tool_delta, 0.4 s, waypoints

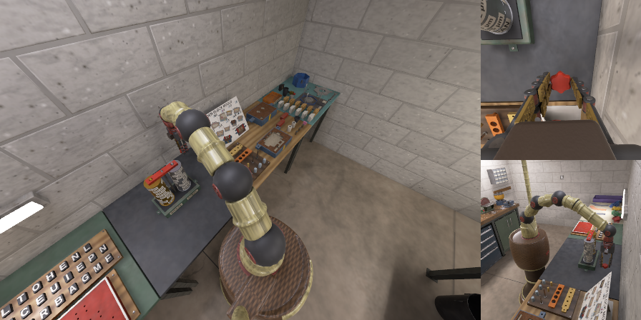R -381 795 714, 0 100 0, -78 0 63, 42. Base. Camera 961, 0 79 62, 100 0 0

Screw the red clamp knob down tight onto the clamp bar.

R562465422501501439487 B500500500
